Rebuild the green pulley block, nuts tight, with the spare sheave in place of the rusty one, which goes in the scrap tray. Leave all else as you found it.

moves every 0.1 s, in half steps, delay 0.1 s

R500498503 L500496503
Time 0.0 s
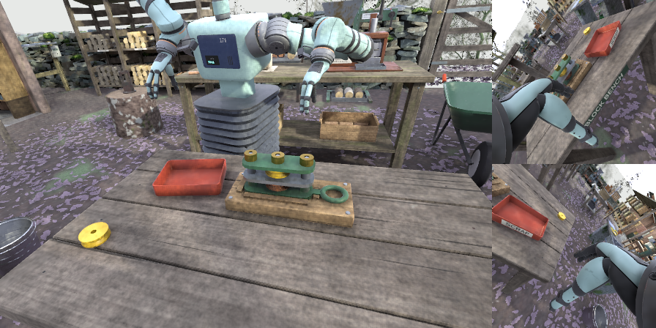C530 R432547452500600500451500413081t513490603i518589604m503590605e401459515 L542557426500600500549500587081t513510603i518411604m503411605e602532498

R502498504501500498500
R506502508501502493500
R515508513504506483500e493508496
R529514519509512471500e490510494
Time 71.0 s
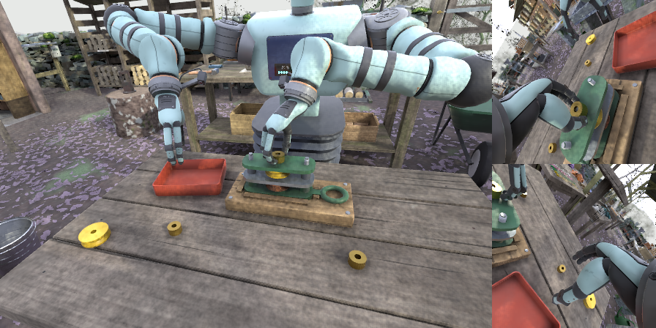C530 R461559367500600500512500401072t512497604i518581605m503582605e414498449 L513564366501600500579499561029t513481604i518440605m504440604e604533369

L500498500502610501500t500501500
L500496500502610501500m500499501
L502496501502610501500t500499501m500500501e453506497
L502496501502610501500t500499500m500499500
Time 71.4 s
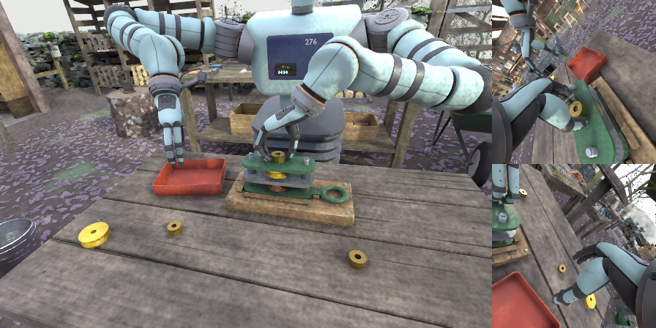C530 R461559367500600500512500401072t512497604i518581605m503582605e414498449 L513564366501600500598499482030t513482604i518439605m504439604e605537370

L502498501500608500500t501491499i500505500m500503500
L500496503499588502500t500497500i500503500m500504500
L500496503499564502500t500497500i500504500
L503496503500536500500i500501500m499500500
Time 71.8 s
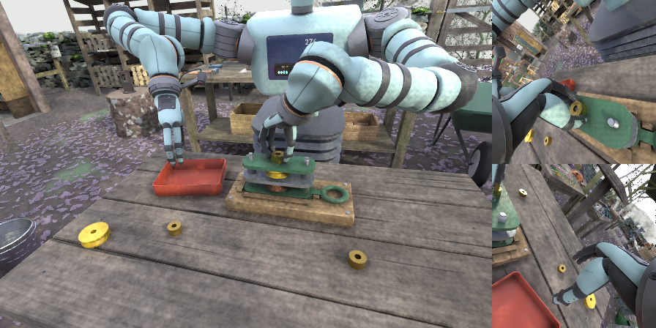C530 R461559367500600500512500401072t512497604i518581605m503582605e414498449 L513564365500600500557500418025t513478604i518441605m504441605e591534369

L503496503498514499500t500489497i500507498m500502499
Lt501479493i499513496m500505498
Lt502475491i499516495m501507497
L503496503500498500500
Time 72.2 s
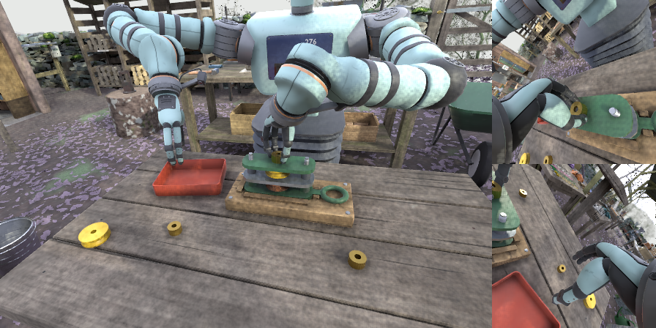C530 R461559367500600500512500401072t512497604i518581605m503582605e414498449 L513564365500600500542500409022t514477604i518443605m503443605e586532369

L502496504500480500500t501476491i499516495m500507498
L500496503500458500500
L502496501500432500500t502477491
L502498501500406500500t502479492i500513496m500506498
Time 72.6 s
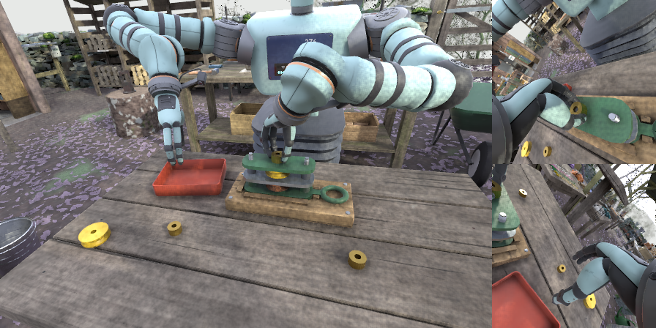C530 R461559367500600500512500401072t512497604i518581605m503582605e414498449 L513564365500600500556500417020t513477604i517444605m503444604e590534369

L502498501500394500500t501481494i500512497m501505499e570520507
L502496501499392502500t501483495
L499498502499392502500t501484495i499511497m501504499
L499498502502390501500t502486496i499510497e518486500
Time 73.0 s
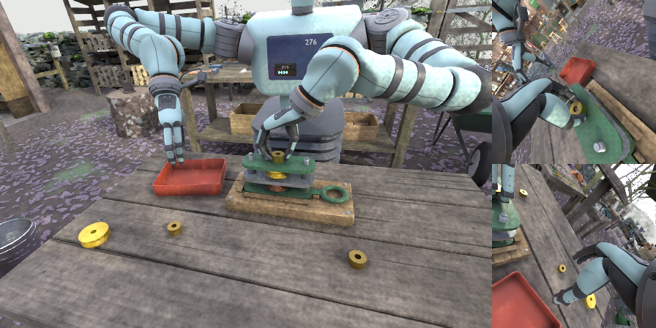C530 R461559367500600500512500401072t512497604i518581605m503582605e414498449 L513564366501600499598499480020t513476604i518443605m503443605e605536370

L500498500502390501500t502487497i499508498m500503499
L500498500500390500500t502488497i499507498
L500498500500390500500
L500498500499390502500t502489497
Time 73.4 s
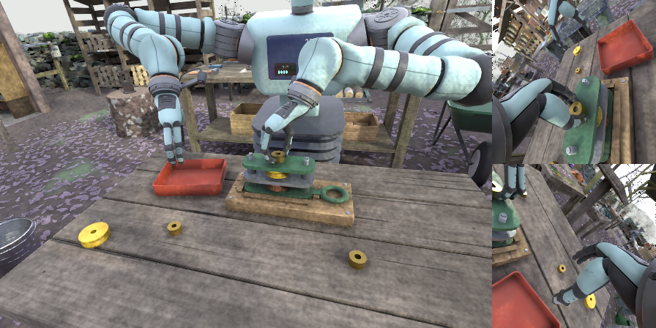C530 R461559367500600500512500401072t512497604i518581605m503582605e414498449 L513564366501600500581499559021t513477604i518444605m504443605e604531369

L501498498499390502500
L501498498500392500500t502488497
L503496500500410500500t502486496i500508498
L503496500500436500500t502487496
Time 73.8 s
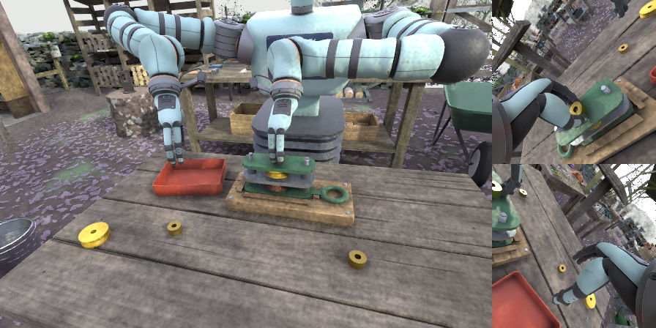C530 R461559367500600500512500401072t512497604i518581605m503582605e414498449 L512564366500600500511500599021t513478604i518444605m503443605e587518367

L503496500500480500500t501494499i500503500m500501500
L504496501500526500500t500501500i500499500m500499500e522538495
L504498501502566501500i499498500m500499500
L503500503502594501500t500502500i500498500m500498500
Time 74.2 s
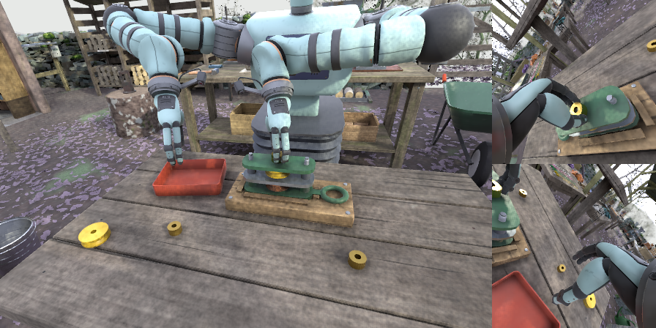C530 R461559367500600500512500401072t512497604i518581605m503582605e414498448 L512564366500600499494501600023t513478604i518443605m503443605e583513368

L503498503500606500500t499502500i500498500m500497500
L503496503500610500500t499503500i500497500m500497500
L503496503500610503500i500498500
L502498501500610503500
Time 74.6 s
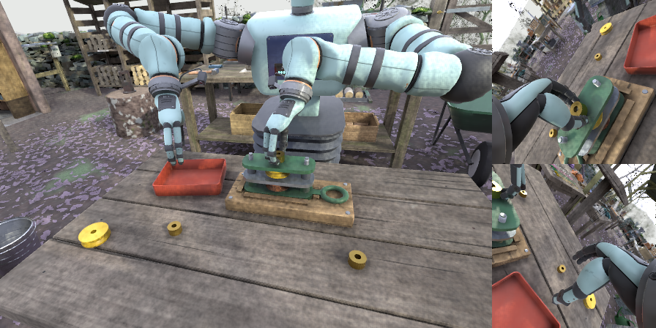C530 R461559367500600500512500401072t512497604i518581605m503582605e414498449 L513564366501600500565499576028t513481604i518441605m503440605e600531368

L503498500500610503500i500499500m500499500
L503496500500610503500e503520505
L500494500500610503500
L500496500502608501500t500498500i500502500m500501500
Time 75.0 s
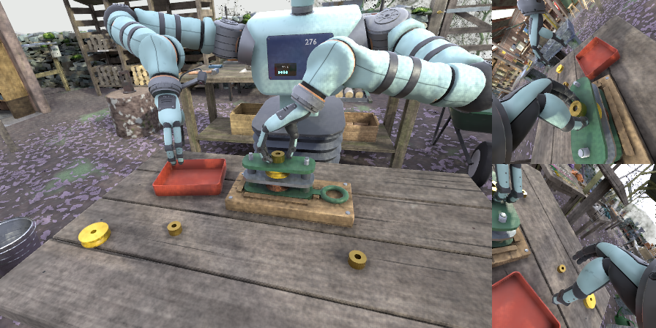C530 R461559367500600500512500401072t512497604i518581605m503582605e414498449 L513564366501600499600499502031t513482604i518439605m503439605e607536370

L502496501502608501500t500497500m500501500e436498495
L500496503502608501500t500490498i500506499m500503499
L500496503500590500500t501482495i500511497m500506498
L502496501500564500500t502475491i499516495m500509497
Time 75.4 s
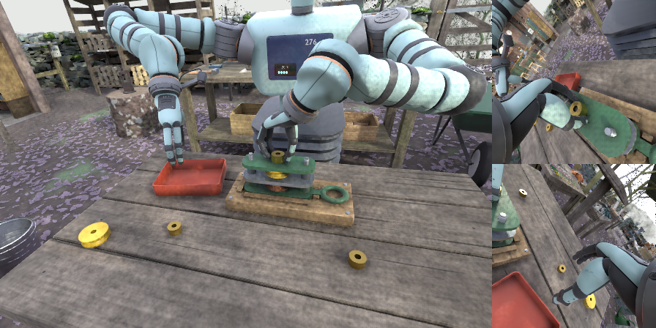C530 R461559367500600500512500401072t512497604i518581605m503582605e414498449 L513564365500600500569500428026t513479604i518441605m503440605e594535369

L503496503500518500500i499515495
L502496504500472500500t501477491i499516495
L502496504498432499500m501506499
L502496504498404499500
